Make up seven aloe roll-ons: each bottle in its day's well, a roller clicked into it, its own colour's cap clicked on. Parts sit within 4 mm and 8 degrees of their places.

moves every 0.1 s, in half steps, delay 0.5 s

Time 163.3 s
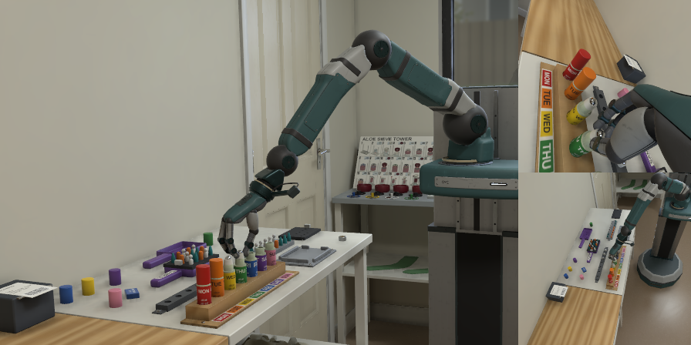C507 R485595644497600499407496463008t515535623i524559625m503558623e569481681

R502492499
R500492500
R500492500
hold
hold
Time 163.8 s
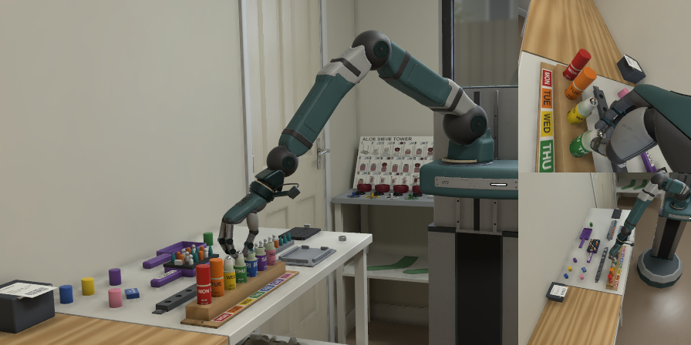C507 R485596644496600499407496463009t514536623i521561625m503559624e569481681

hold
R500502500t502514495i500489496m501495498
R500506500t500501500i500499500m500499500
R500506500t500498500i500502500m500502500
Rt500496500i499504500m500505500
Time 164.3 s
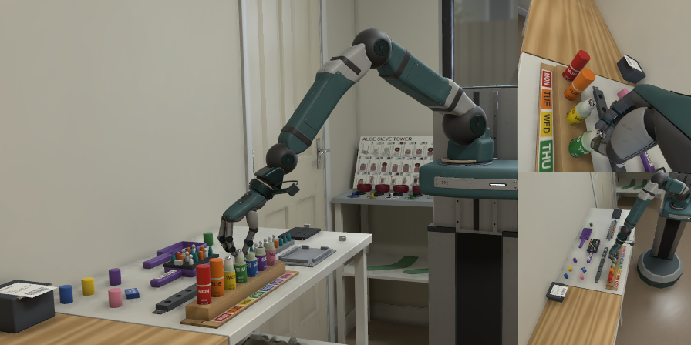C507 R485594644497600499407497463009t514536623i520561625m503560625e569480681

Rt500491500i499509500m500510500
Rt501490500m501509500
Rt501493501i501504500
Rt501497501m501501501
R500498500
R500486500i500499500m500499500
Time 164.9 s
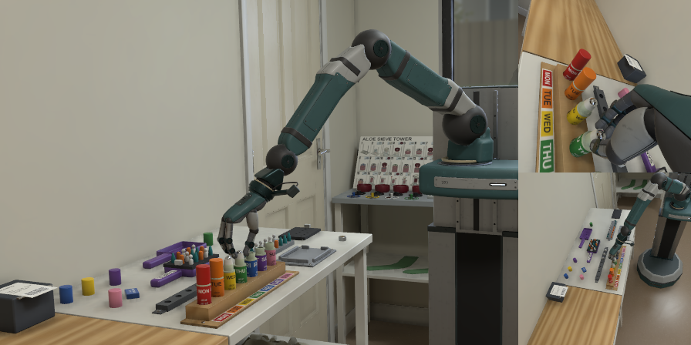C507 R485595644497600499407497463015t514533623i521564626m503562625e569480681

R499474503
R492466512500502500500
R479470524500504500500
R460488540501510497500
R447512554501512497500
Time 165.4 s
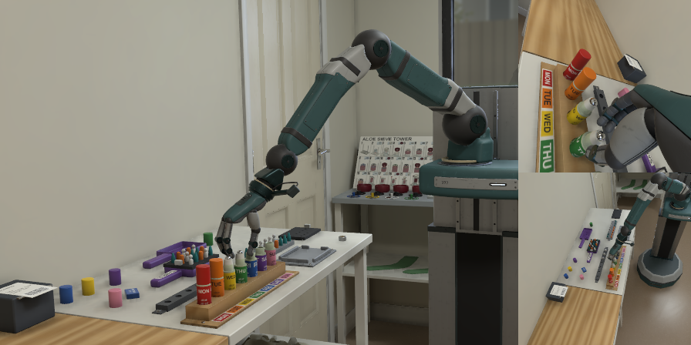C507 R485595644498600499407497463032t515524624i521570626m504570626e569480681

R438530566501514497500
R436540570501514497500
R438548566499514498500
R448558558500512500500
R466562538
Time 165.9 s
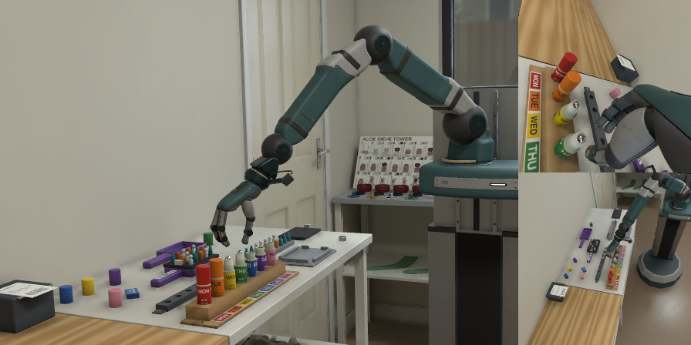C507 R481589648498600499406498466031t515524624i521570626m504570625e570478684

R484562519500502500500
R496554506
R501544502
R501530502
R501520502
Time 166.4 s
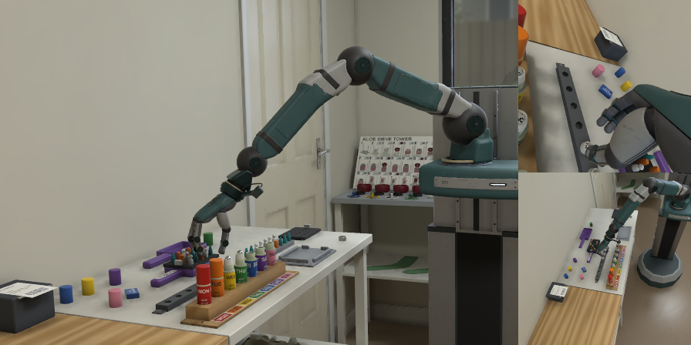C507 R466600664500600500402500478031t515524624i521570626m504570625e560491690

hold
R500504500
hold
R500500500500500500500
Rt500506500i500493500m500494500
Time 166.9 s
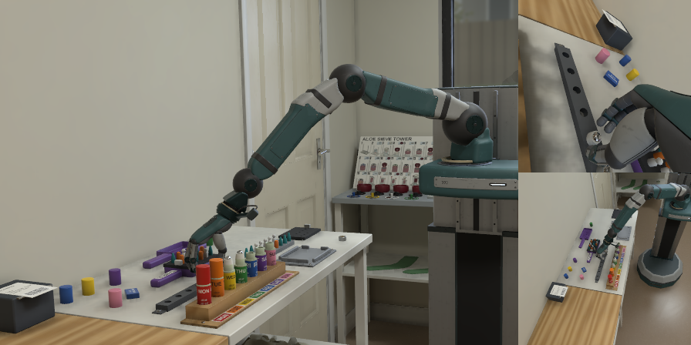C507 R464612667501600500402501479031t515524624i521570626m504570625e555501690

Rt500504500i500496500m500499500
R498500501t501512497i500492498m500496499
R498502501499500503500t500505500i500494500m500495500
Rm500495500
Rt500495501i500502500m500496500
Rt500502500i500497499m500499500
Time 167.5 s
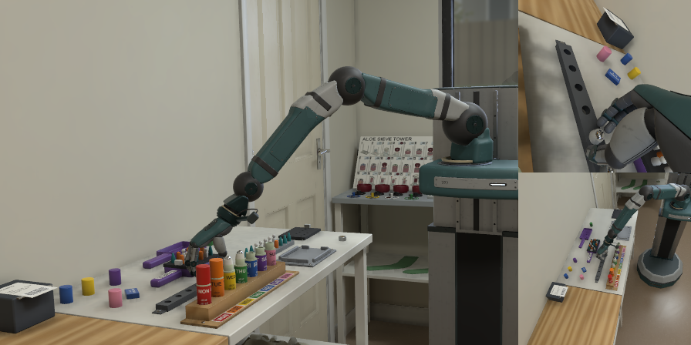C507 R464614667500600500402501479028t515525624i521568626m504568625e555502690

Rt501511497i500491497m500498499
Rt502519494i499486496m500495498
R500496500t501513496i499490497m500497499
R500486500t502513496i499489496
R500472500t502515494i499487495m501497498
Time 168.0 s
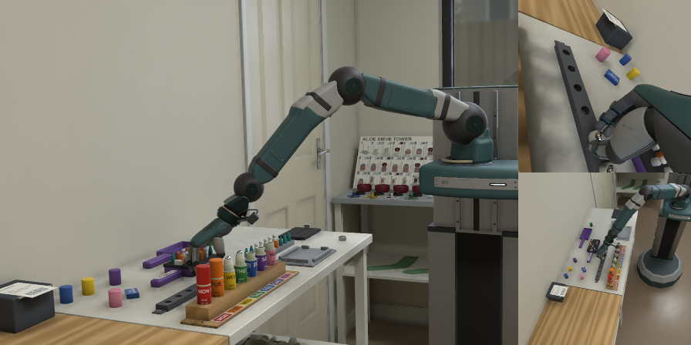C507 R463614667499600500402499479016t515531624i521561626m504562625e555502690

R500450500t503517494i499486495
R503432501t503518494i499485495m500495498
R516420496t503517494
R532422489500498500500
R556434479500494500500t503519493i499485494
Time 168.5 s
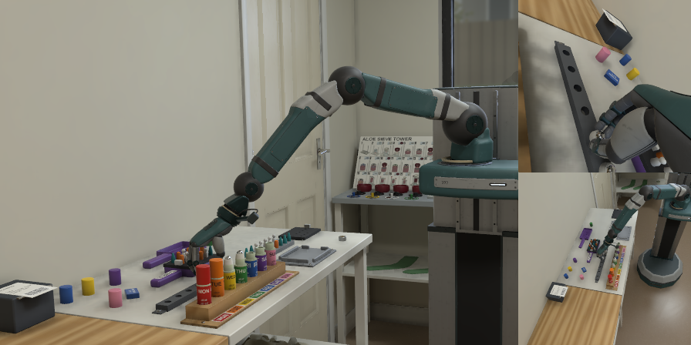C507 R463613667499600500402499479011t515534624i521560625m504560624e555501690

R575448472499492503500t503518494m501496499
R584462468499492503500t503520492i499484493m501495498
R582472469500492500500t504523491i499482493
R571486473501492497500t504526489i499481492m500494497
R556500477501494497500
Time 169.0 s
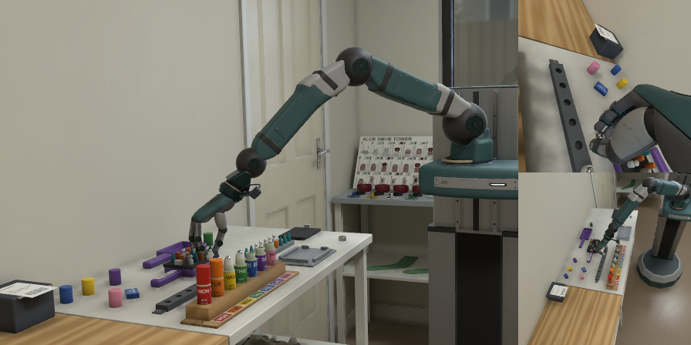C507 R465598666499600500402499479010t515534624i521559626m504559624e561488691

R535510486499496498500t504522492i499482493
R516514491500498500500t503517494i499486494m501496498
R505510496
hold
hold
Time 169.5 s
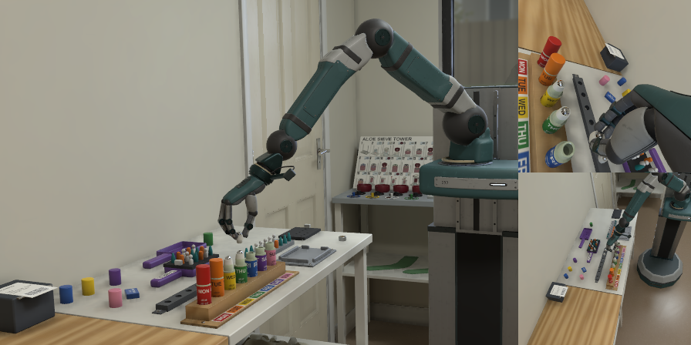C507 R486587659497600499404497472010t515534624i521559625m504559624e573473689

R500500500
R500502500
R501512497t504519493i499485494
R502524495500498500500
R501528497
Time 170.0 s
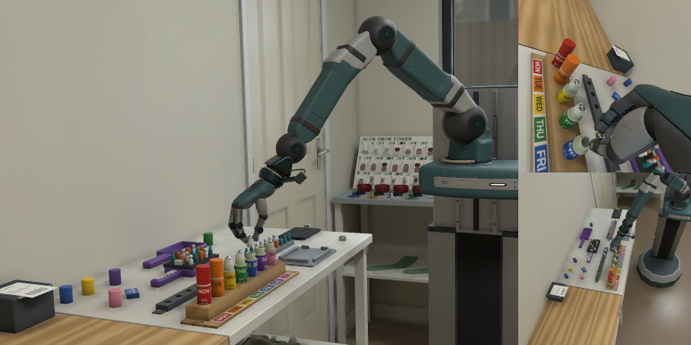C507 R490589657498600499405498470010t515534624i521559625m505559624e574472688

R500526500
R500522500
R502520499
R502524499t504521492i500483493m500495498
R502530499t504524491i499482493m500494498
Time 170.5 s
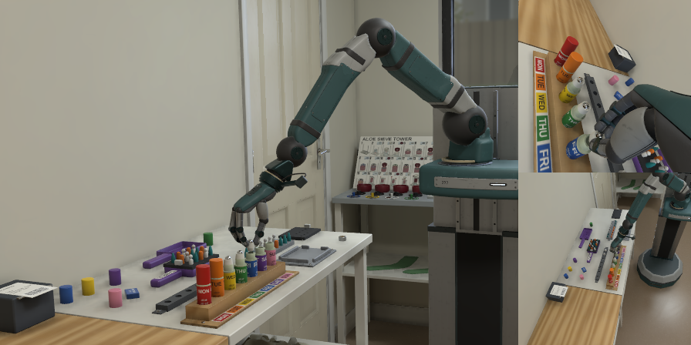C507 R491592656498600499405498469010t515534624i521559625m505559624e573473687

R502532499t503527488i499481492m500493497
R502528499t503529488
R503518501t504528488i498480492
R502506499i496482492
R500498500
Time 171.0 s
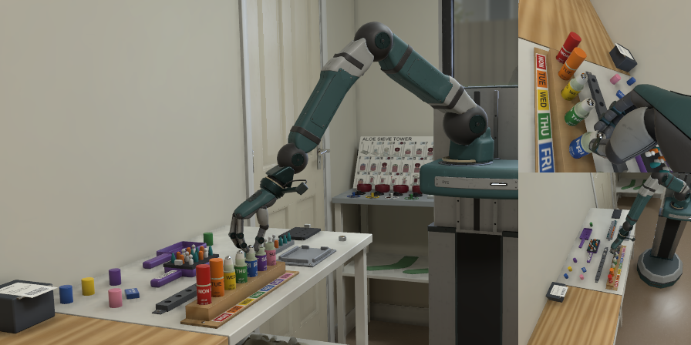C507 R490595656497600499405496469010t515533624i522558625m504559624e571476686

R501492502
R501490502
R500490500t504521492i501484493m501493497
Rt504518494i501485495m501494498
R500498500
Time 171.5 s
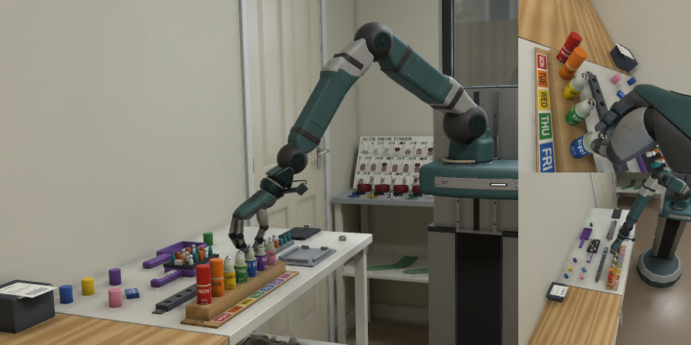C507 R491595656497600499405497469010t513535623i519559625m503560624e571476686

Ri499486495
hold
R500500500t502514495i499490496m500495498
R500504500t501505499i499497499m500498500
R500508500t500499500i500501500m500501500
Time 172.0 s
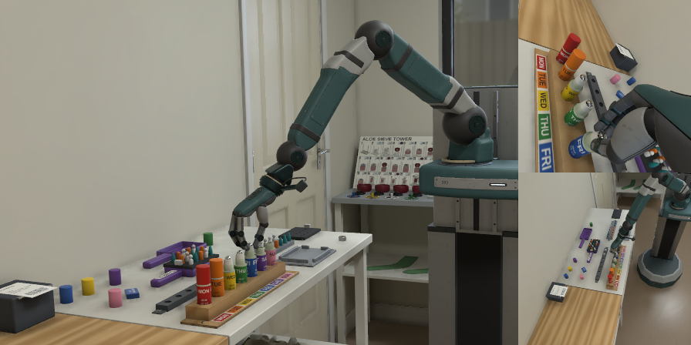C507 R491594656498600499405498469010t514535623i522558625m504561625e572475687

R500508500t500497500i500503500m500503500
R500506500t500495500i500505500m500505500
Rt501490500i499512499m500510500
Rt501492500i499510499m501507500
Rt501496500i499505500m501503500
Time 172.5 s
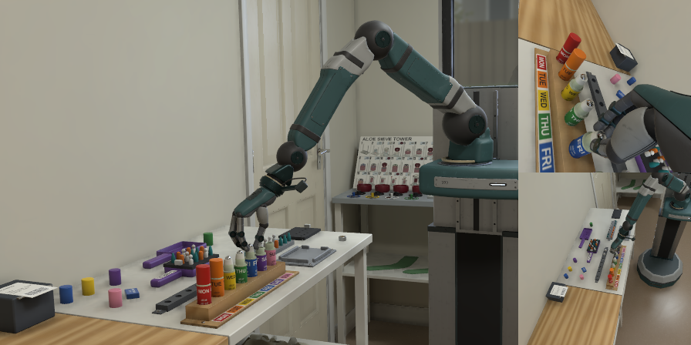C507 R491595656498600499405498469011t514534624i522559626m503561625e572475687

hold
R500498500
R500488500
R499474503
R491464510500502500500
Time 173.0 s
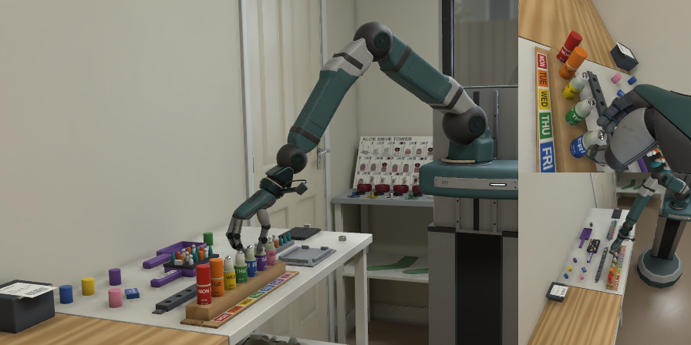C507 R491596656498600499405498469031t514524624i521571625m504570625e571475686

R480466519500506500500
R461486536499508498500
R445510551501512497500
R434530560501514497500
R431538565501514497500
R436548561502512499500
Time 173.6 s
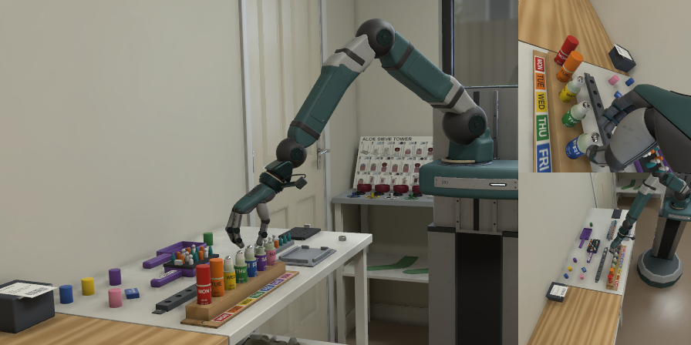C507 R490591657498600499405497470031t515524624i521570626m504570625e573473687

R444558553500510500500
R465564536
R483564518500504500500
R496554506
R499542503
